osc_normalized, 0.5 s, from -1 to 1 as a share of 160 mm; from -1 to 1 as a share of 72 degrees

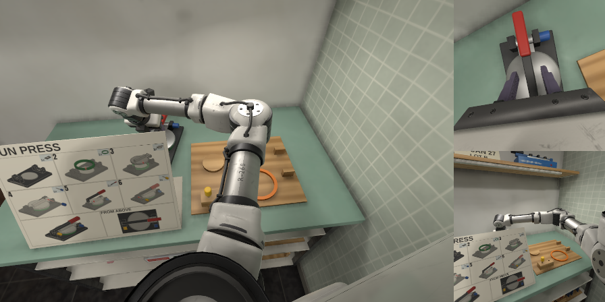R 876 33 86, 42 -20 -88, -43 -90 0, 45. Base. Camera 244 -27 609, 62 -23 -75, -35 -94 0

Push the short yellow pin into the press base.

[-0.379, -0.326, 0.221, 0.259, -0.012, -0.205, 0.17, 0.000, 0.000, 0.000]
